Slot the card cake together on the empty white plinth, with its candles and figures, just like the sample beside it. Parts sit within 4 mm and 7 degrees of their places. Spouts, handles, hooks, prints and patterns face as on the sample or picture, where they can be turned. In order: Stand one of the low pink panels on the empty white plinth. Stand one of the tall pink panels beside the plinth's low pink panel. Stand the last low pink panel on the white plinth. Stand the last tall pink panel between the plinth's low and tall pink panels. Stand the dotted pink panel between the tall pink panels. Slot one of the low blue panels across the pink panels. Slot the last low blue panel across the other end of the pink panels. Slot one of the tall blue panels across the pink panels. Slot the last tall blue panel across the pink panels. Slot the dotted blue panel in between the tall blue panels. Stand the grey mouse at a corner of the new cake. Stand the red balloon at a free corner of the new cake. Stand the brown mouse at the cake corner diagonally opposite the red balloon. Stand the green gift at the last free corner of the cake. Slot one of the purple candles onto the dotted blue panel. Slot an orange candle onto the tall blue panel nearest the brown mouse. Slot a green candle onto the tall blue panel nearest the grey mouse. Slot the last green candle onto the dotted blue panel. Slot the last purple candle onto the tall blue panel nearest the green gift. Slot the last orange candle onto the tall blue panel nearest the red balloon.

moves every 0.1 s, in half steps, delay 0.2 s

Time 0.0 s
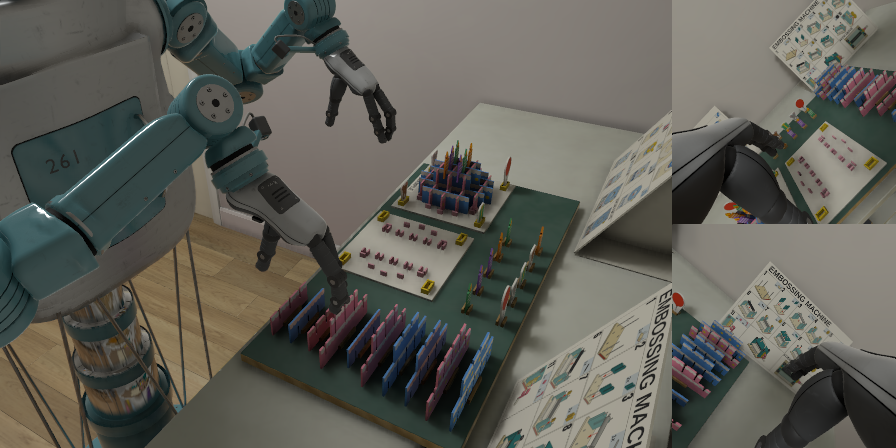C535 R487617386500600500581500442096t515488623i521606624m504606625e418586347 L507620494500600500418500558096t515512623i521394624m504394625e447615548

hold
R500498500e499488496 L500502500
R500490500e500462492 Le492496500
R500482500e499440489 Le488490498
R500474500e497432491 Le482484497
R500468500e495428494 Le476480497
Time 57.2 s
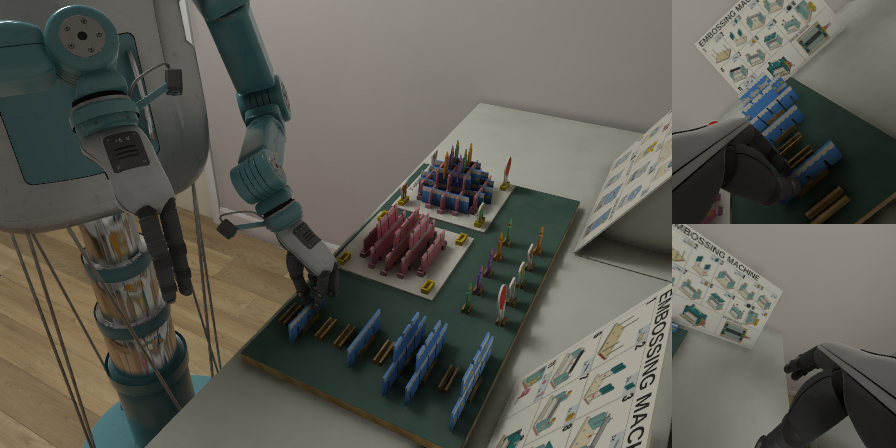C535 R452598374500600500548500412096t515488623i521606624m504606625e371546369 L487667431497600496414500551000t515462625i516446626m507457574e463617520

L501472503500498500500m500500497
L512468516501488498500i501507497m500500497
L525466533501474498500m500500497
L540462552501456498500m500500497
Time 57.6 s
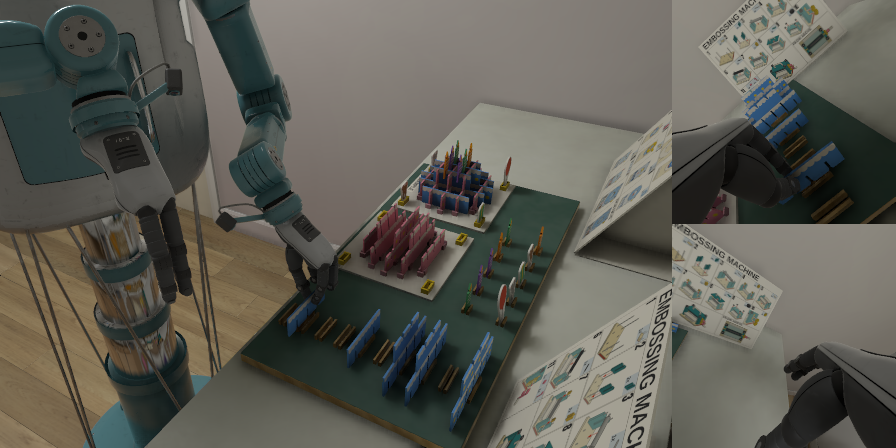C535 R452598374500600500548500412096t515488623i521606624m504606625e371546369 L487663432498600496413500550000t515460624i516447625m507456571e463617520

L552458569501444498500e477498512
L558458577501436498500m500500497e479500508
L561458580501434498500e482504498
L561460580501434498500e484506491
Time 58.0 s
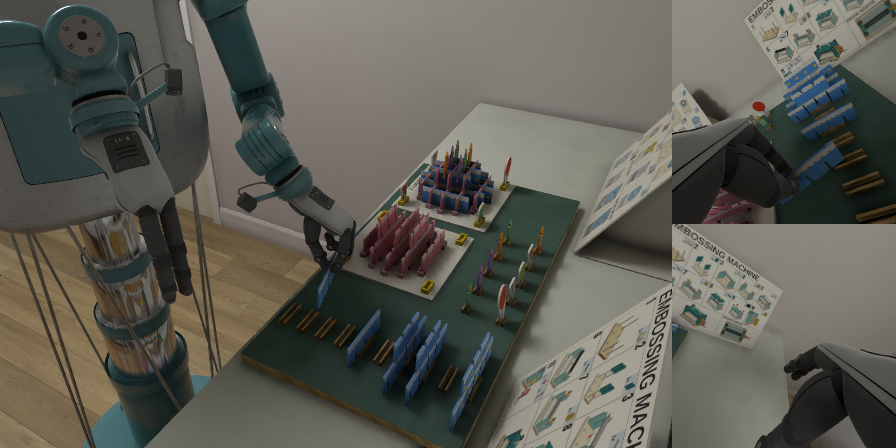C535 R452598374500600500548500412096t515488623i521606624m504606625e371546369 L494656441500600495403501525000t515460624i516447625m507456568e459617522

L562462578501434496500m500500497
L560464577503434497500
L560468577503434497500
L562472578501434496500m500499499e515508471
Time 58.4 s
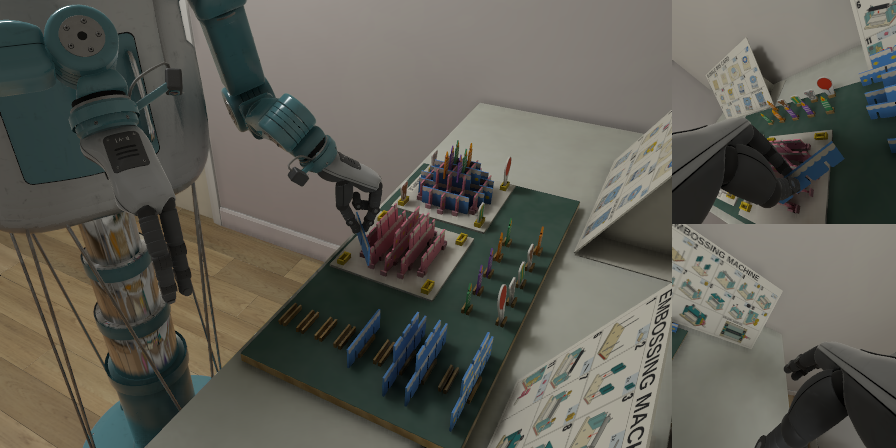C535 R452598374500600500548500412096t515488623i521606624m504606625e371546369 L509647459504600496404502473000t515460624i516447625m507456564e456618521

L562478578501434498500e523506472
L563486578503434499500e524506463
L562500576503436497500e512508449
L553528567503444497500e502508454
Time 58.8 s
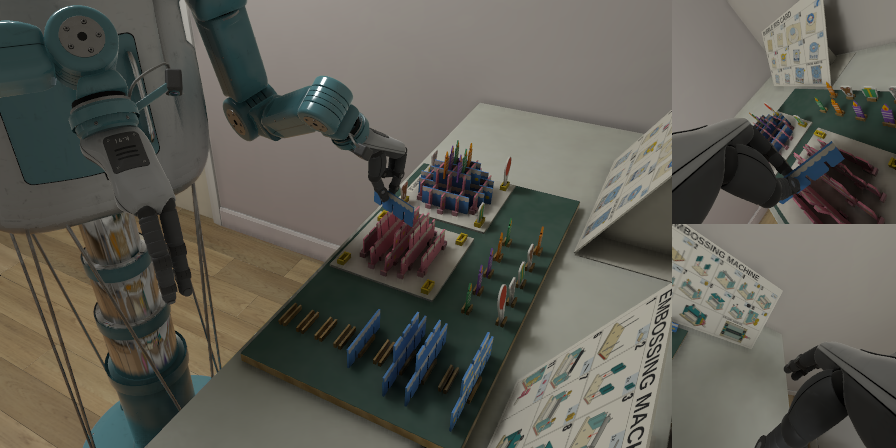C535 R452598374500600500548500412096t515488623i521606624m504606625e371546369 L521641476506600498426503433000t515460624i516447625m507455563e458619516

L540552552501456498500
L523556532501474498500
L510544514501490498500
L503524503
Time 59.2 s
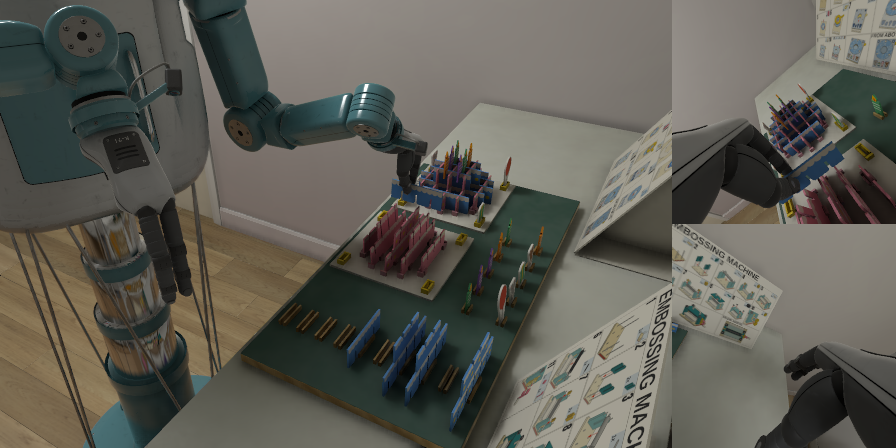C535 R452598374500600500548500412096t515488623i521606624m504606625e371546369 L531648488507600502455504411000t515460624i516447625m507455563e459621507

hold
hold
hold
L500504500
L500508500501504498500
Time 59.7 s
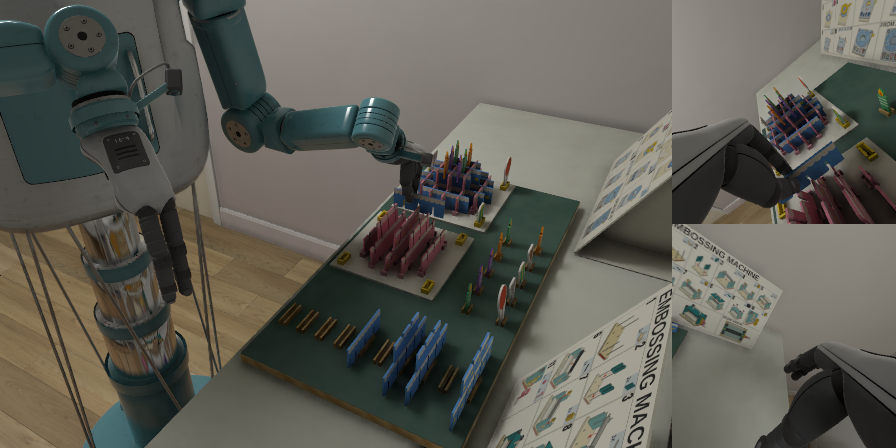C535 R452598374500600500548500412096t515488623i521606624m504606625e371546369 L532652489508600502457505410000t515460624i516447625m507455563e458621506

L498510499499506497500
L498512499499506497500
L498512499499506497500
L500512500
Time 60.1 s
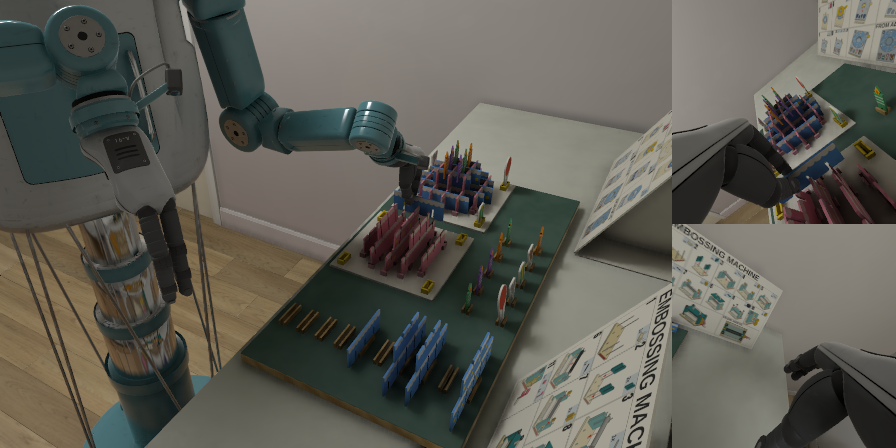C535 R452598374500600500548500412096t515488623i521606624m504606625e371546369 L532654489509600502455505411000t515460624i516447625m507455563e457621507

L500512500
L500512500
L500512500
L500512500
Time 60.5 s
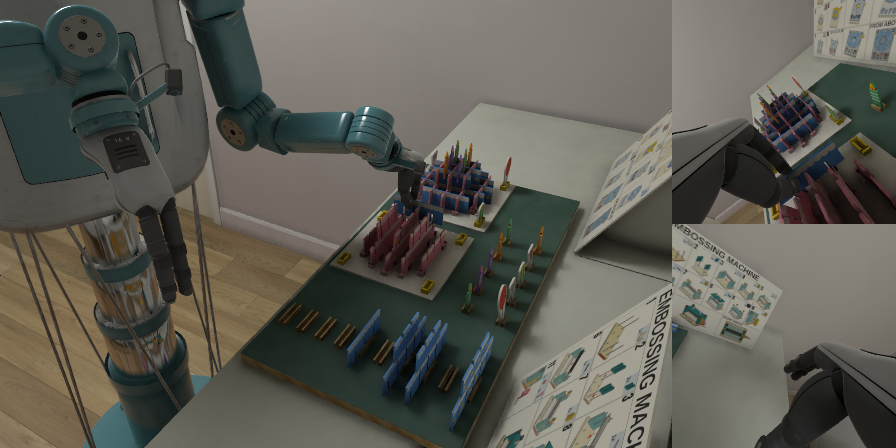C535 R452598374500600500548500412096t515488623i521606624m504606625e371546369 L532656489510600501453506412000t515460624i516447625m507455563e456621508

L500512500
L500510500
L500506500
hold
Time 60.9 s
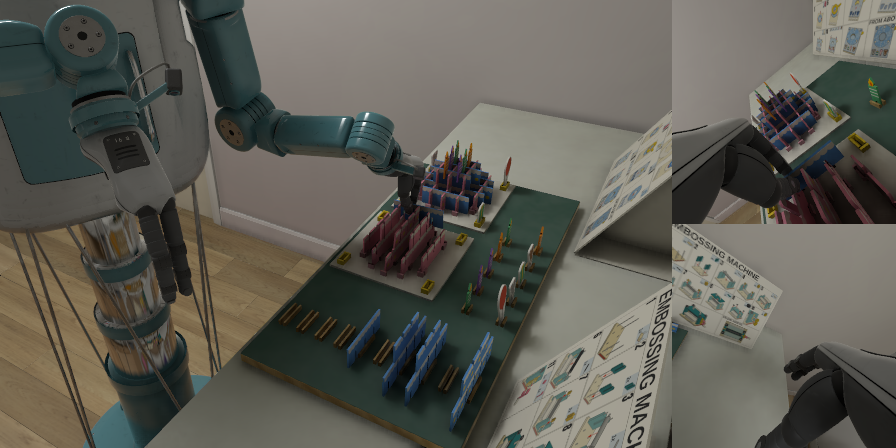C535 R452598374500600500548500412096t515488623i521606624m504606625e371546369 L532659489510600501453506412000t516460624i516447625m507455563e455621508

hold
Lt501495499i501504499
Lt500499500i500501500
Lt500501500i500499500
Lt500502500i500499500
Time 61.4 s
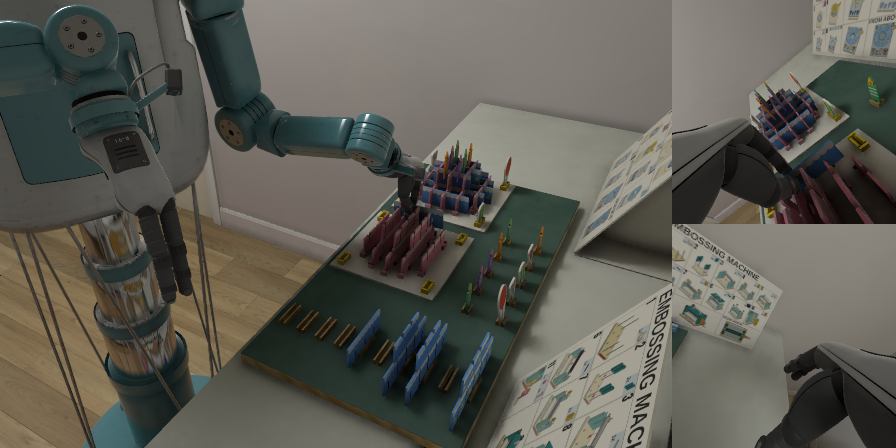C535 R452598374500600500548500412096t515488623i521606624m504606625e371546369 L532659489510600501453506412000t516460624i517446625m507455563e455621508

Lt500502500
L500502500i500499500
hold
Lt500501500
L500494500500502500500
L500478500500504500500i500499500m500500502
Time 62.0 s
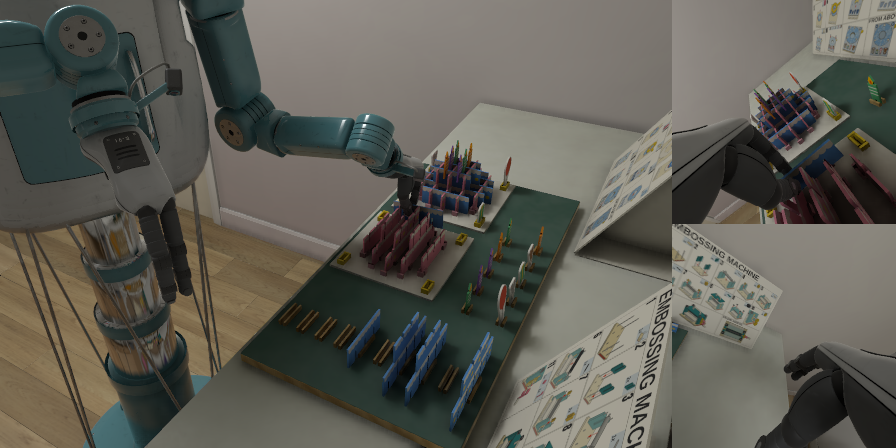C535 R452598374500600500548500412096t515488623i521606624m504606625e371546369 L532659489510600501453505412000t515462624i516445625m507455563e455621508

L503460499500512500500t500501500i500498500
L504450499501530503500i499498500m500501507e511492539
L505452497501548503500t500502500i499498500m500501504e508486561
L505468497503560503500m499501507
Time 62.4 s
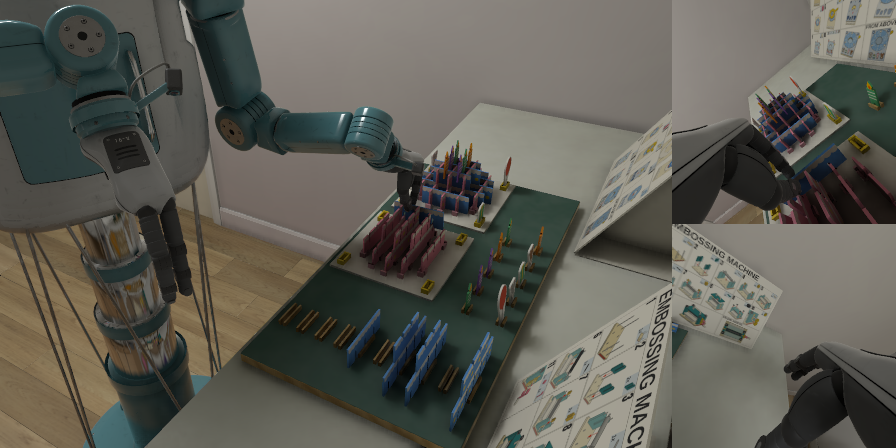C535 R452598374500600500548500412096t515488623i521606624m504606625e371546369 L532655489510600501449505414000t515463624i517444625m507455564e455621509

L507484498503564503500m499500505
L507494498503566503500m500500505
L508500496501568504500
L508504496501568504500m500500501e510458581
